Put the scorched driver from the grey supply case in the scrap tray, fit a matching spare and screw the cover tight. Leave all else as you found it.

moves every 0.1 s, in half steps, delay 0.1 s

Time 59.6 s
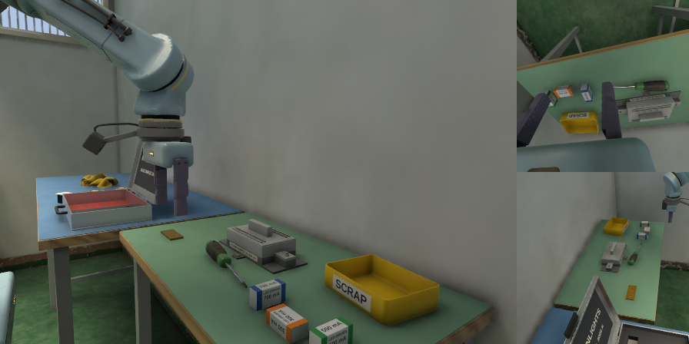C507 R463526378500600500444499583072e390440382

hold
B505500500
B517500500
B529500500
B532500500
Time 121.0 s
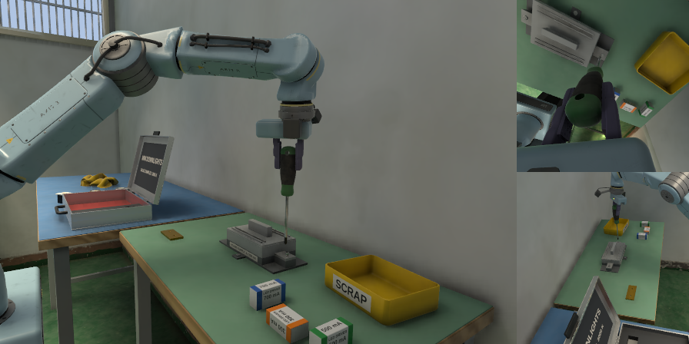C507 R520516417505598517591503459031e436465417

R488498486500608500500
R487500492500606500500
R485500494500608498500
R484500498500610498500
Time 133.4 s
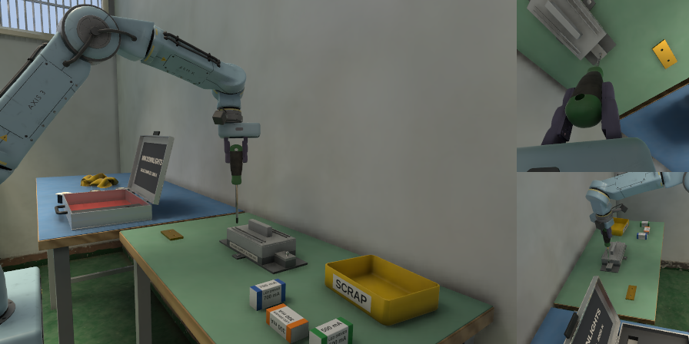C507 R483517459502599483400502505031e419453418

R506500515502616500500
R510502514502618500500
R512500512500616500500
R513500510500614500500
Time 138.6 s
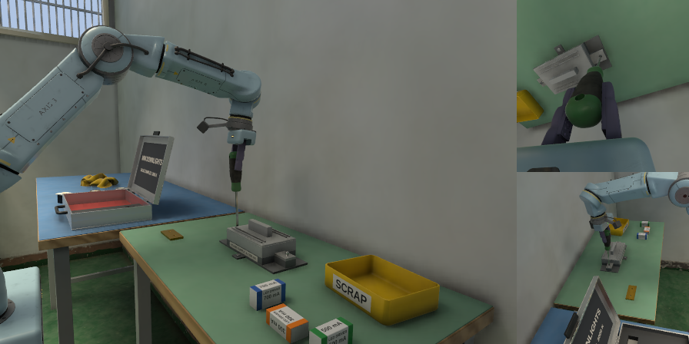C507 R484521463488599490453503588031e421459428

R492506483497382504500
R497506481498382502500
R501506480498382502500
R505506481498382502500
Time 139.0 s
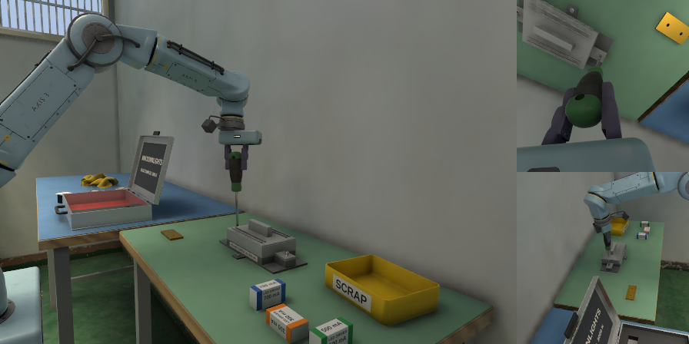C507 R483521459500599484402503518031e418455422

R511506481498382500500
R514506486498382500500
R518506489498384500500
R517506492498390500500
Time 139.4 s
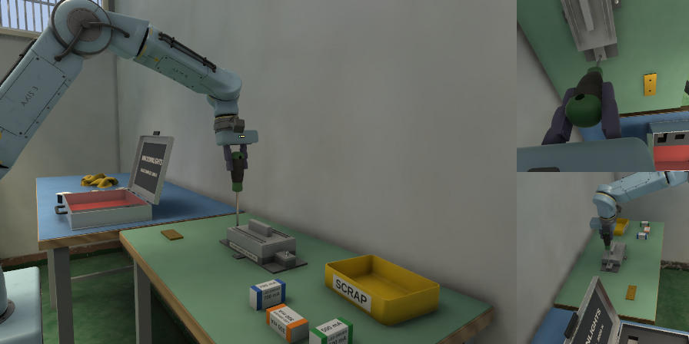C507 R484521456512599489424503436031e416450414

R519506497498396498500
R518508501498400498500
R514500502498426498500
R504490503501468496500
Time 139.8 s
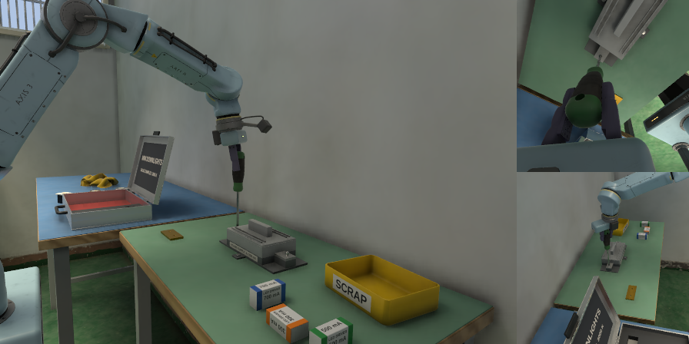C507 R488521455516599500489502401031e418449407

R493484503501518496500
R488482502501564496500
R486488502500592498500
R485492506500602500500
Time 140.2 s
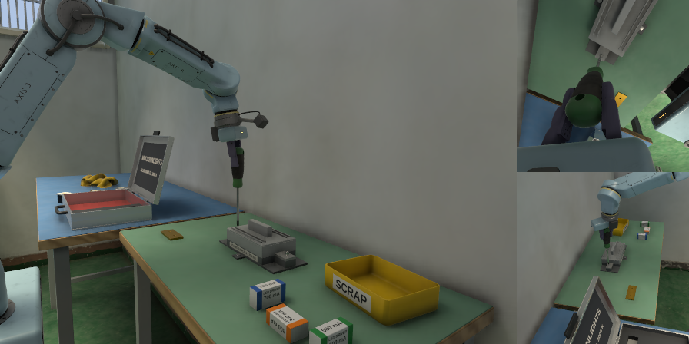C507 R486518455518598496465503406031e416448407

R487492508502606500500
R488494512500612498500
R488494512500614500500
R491498517500618500500
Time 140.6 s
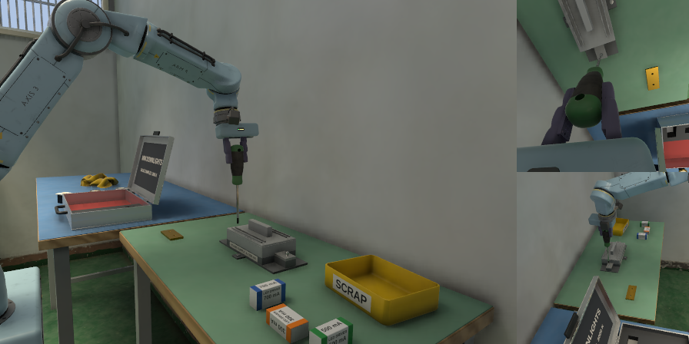C507 R483517457509598484407503463031e415450415

R497500518500618500500
R499500518500616500500
R504500517500618498500
R508500515500618498500
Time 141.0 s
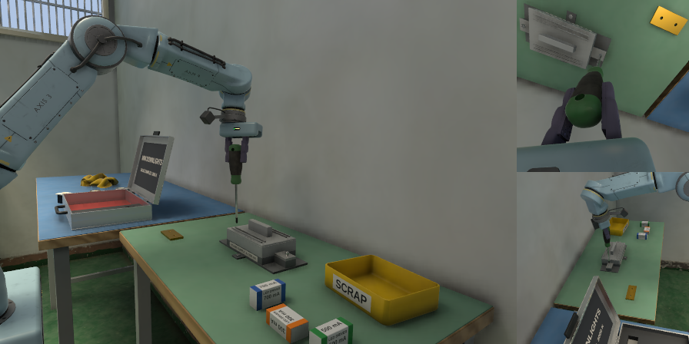C507 R483517461494598483413503549031e419456423

R510500514502616500500
R513502510502614500500
R515500506500612498500
R516500502500610500500
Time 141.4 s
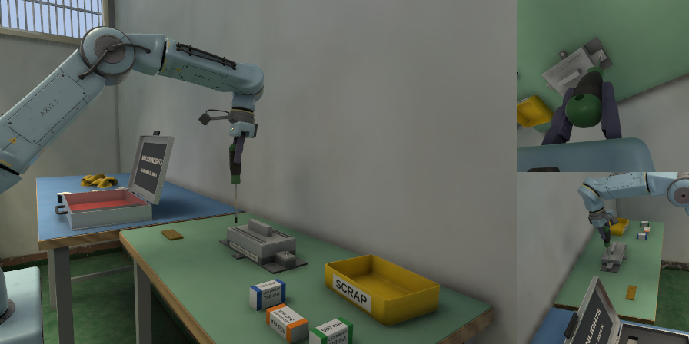C507 R485517464483598495484503599031e422460427

R516498498502610500500e492502511
R515500496502612500500
R513500494500608500500
R512498490500606498500
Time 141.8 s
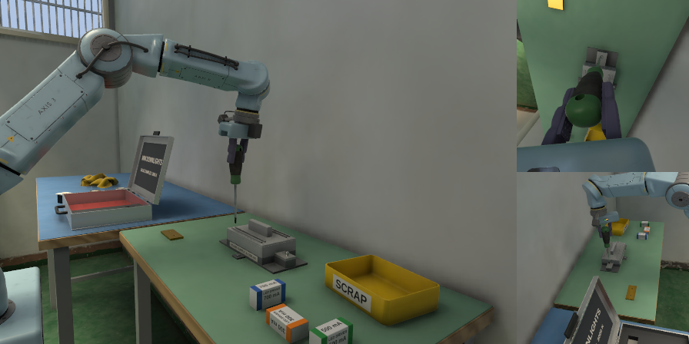C507 R488517463484598509563502578031e421460429

R510498487500606498500
R506500487500606500500
R506500485500608500500
R500498484500608500500
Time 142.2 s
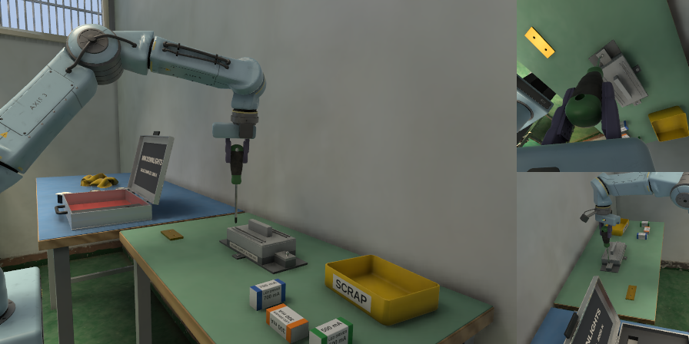C507 R491517461496598517600502507031e415458432

R496498483500606500500
R494500485500606498500e454506540
R492500487500606498500e454514550
R490500488502606500500
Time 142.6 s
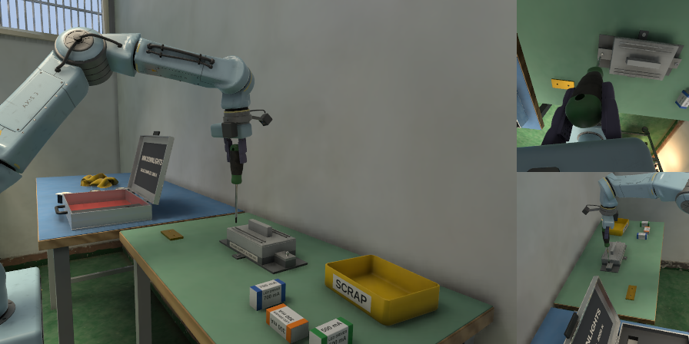C507 R490517457510598515574502433031e405457438

R487498490502610500500
R485500494500610498500
R484500498498594498500
R488500498500568500500e487544549
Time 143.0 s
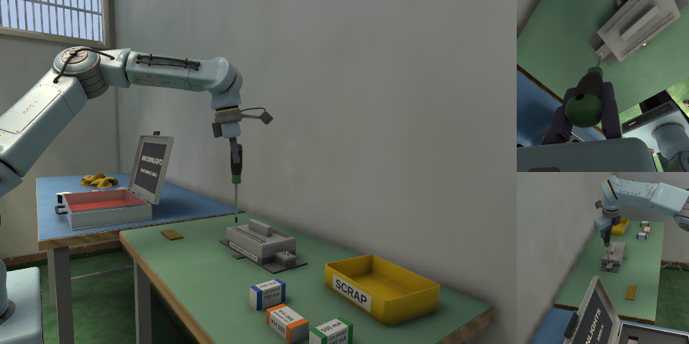C507 R487517455518598503501503400031e397464451

R494500499500540500500e497534534
hold
R500500500500502500500
hold
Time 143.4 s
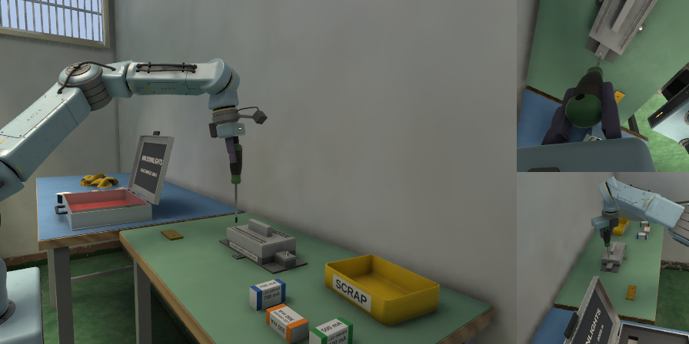C507 R486517455518598498476502403031e395471458

hold
R504508499e507512509
R509520497500500502500e513526520
R508526499e511526518
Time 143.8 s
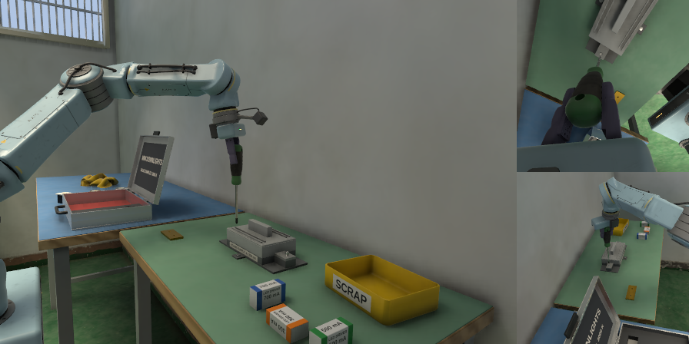C507 R486518455518598498476503403031e395472459

R504522499e504516511
R502514498500484500500
R506506501500460500500
R510504501500430502500
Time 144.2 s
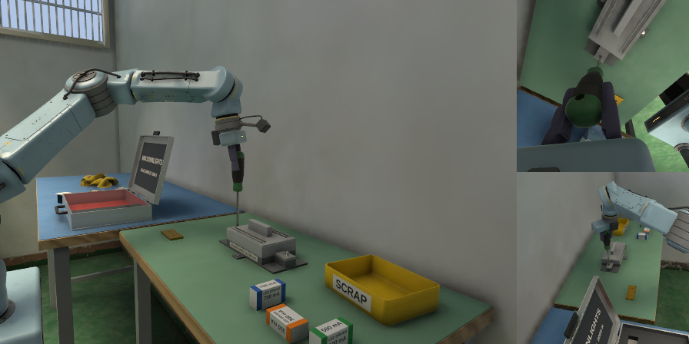C507 R488521455518598500485502401031e397475461

R516506504500400502500
R515506508500388502500
R514506512500386502500
R510506516498384502500
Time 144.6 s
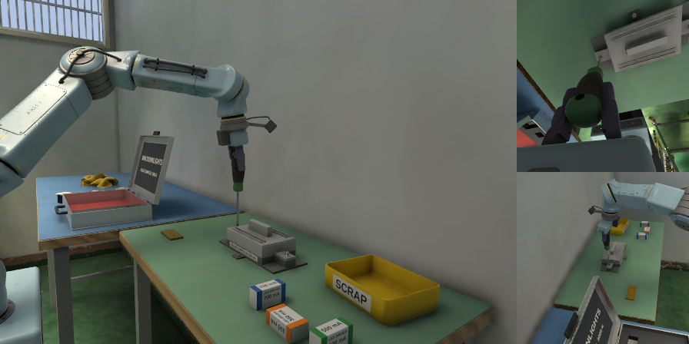C507 R490521456514598511555502416031e401464450

R508506517500386502500
R504506517500388502500
R499506518500386502500
R495506518500386500500
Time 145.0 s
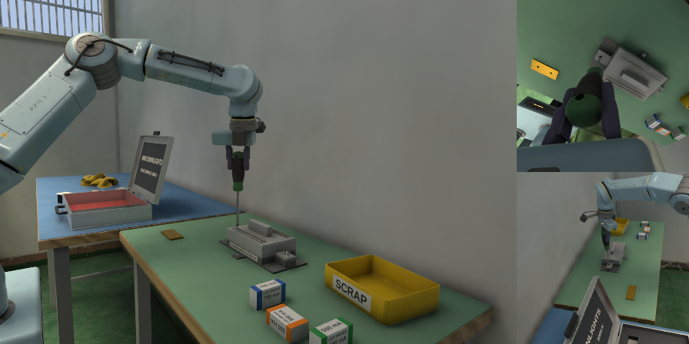C507 R492521459500599517599502487031e411460438

R491506517500388502500
R488506514500388502500e530510488
R484506512500386502500
R482506510500386502500
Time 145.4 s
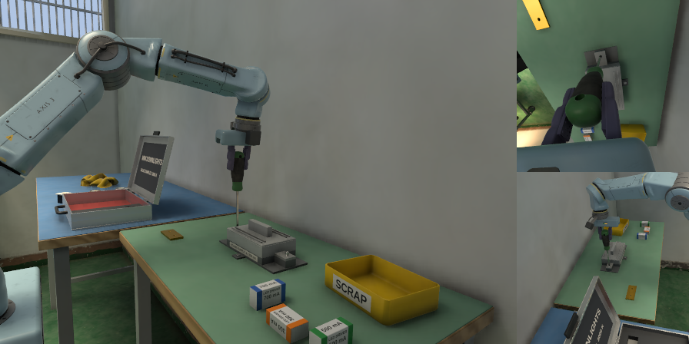C507 R490521463488599511574502567031e419461432

R483506504500388502500
R482506501500386502500
R480506497500384502500
R483506493500382502500
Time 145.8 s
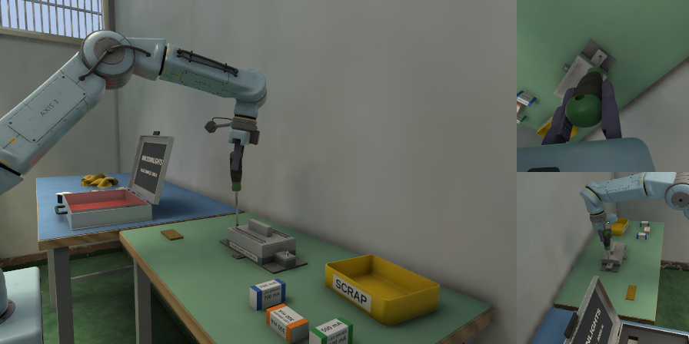C507 R486521464484599497498503600031e422461430

R486506488500382502500
R488506486498382502500
R490506482498380502500
R497506481498380502500
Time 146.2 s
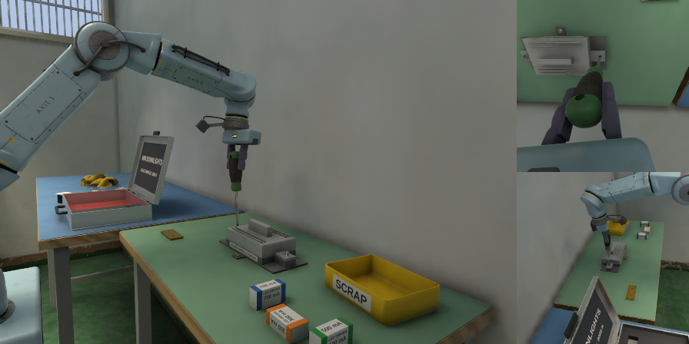C507 R483521461493599485421503561031e420458426

R501506480498382502500
R505506481498382502500
R511506481498380502500
R514506486498382500500
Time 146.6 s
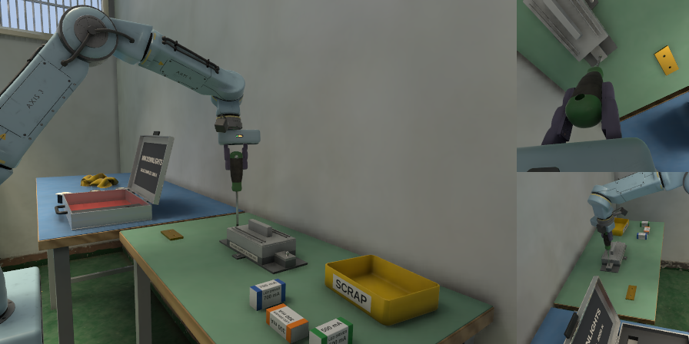C507 R483521457507599485403503476031e416452419

R516506490498386500500
R517506492498390500500
R519506497498396500500
R518508499500400498500
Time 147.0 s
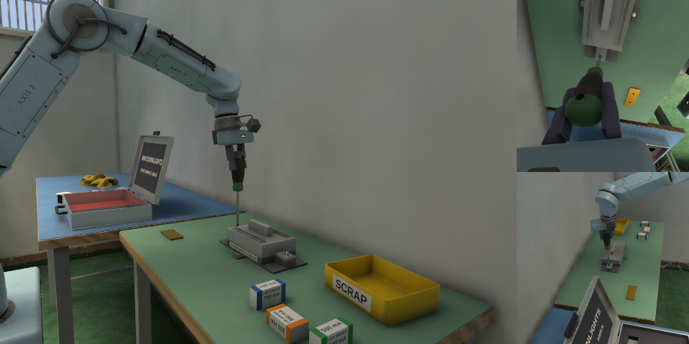C507 R486521455516599494454502411031e416449411

R514502502500422498500
R504490503500462498500
R495484503501512496500
R488482502501562496500
